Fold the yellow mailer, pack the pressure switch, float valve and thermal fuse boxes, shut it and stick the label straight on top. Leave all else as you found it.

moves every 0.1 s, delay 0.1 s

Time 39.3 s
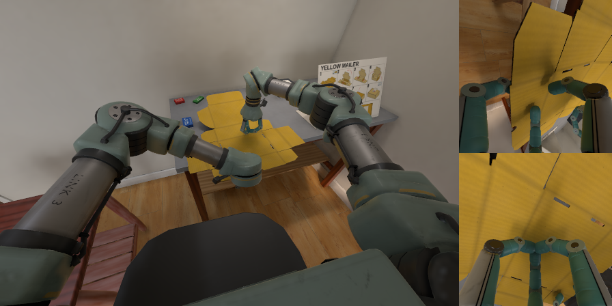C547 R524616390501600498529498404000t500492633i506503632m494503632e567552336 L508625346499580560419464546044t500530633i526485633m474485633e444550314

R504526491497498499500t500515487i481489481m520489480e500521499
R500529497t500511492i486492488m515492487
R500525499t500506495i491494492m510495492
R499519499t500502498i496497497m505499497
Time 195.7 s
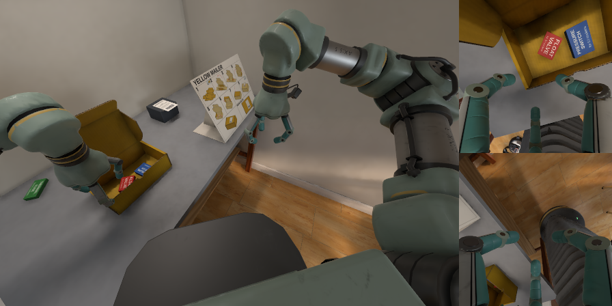C547 R525577340500600500504500400059t500463639i533519639m468519639e592535326 L411595306482598507535499594075t500545646i539477647m461477646e364530262

L478496472503477497500
L475498474503477497500
L473499478503478496500
L472500482503478495500
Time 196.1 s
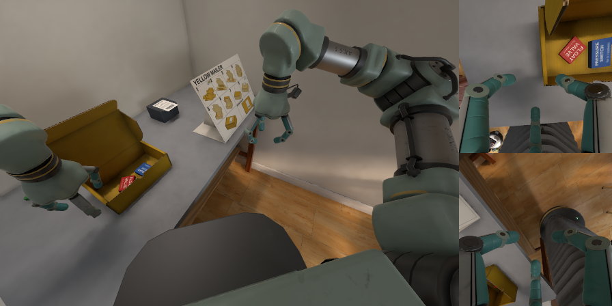C547 R525576340500600500504500400059t500463639i533519639m468519639e592535326 L402594296483598507505494600075t500545646i539477647m461477646e357535246

L472500486502478494500
L472501490501478494500
L472502495501478493500
L472503499501479493500
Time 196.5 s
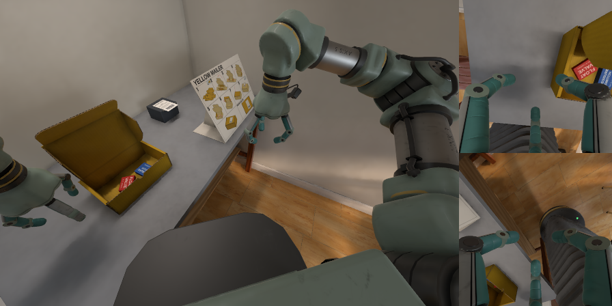C547 R525576340500600500504500400059t500463639i533519639m468519639e592535326 L392595291489599506478492597075t500545646i539477647m461477646e354540233

L471503503500479492500
L471502506500479493500
L470502509499478492500
L469502511499478493500
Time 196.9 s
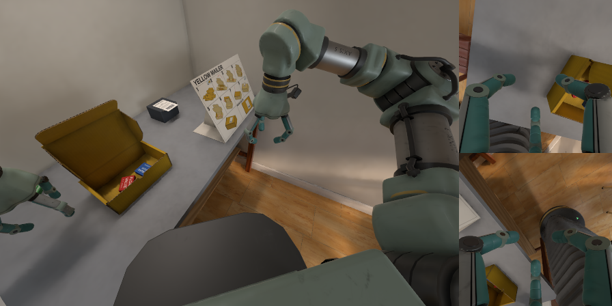C547 R525576340500600500504500400059t500463639i533519639m468519639e592535326 L383596292496600504456495590075t500545646i539477647m461477646e353543228

L468503513499478493500
L468503515498479493500
L468503516498478494500
L468502517497478494500
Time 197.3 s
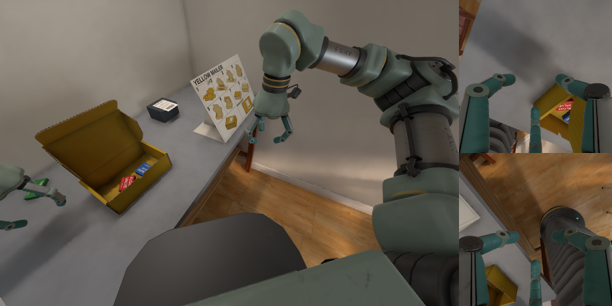C547 R525576340500600500504500400059t500463639i533519639m468519639e592535326 L373597297505600502434502575075t500545646i539477647m461477646e353545227

L469503517497478496500e502494518
L469503517497478496500
L469503518497478498500
L469503518497477499500
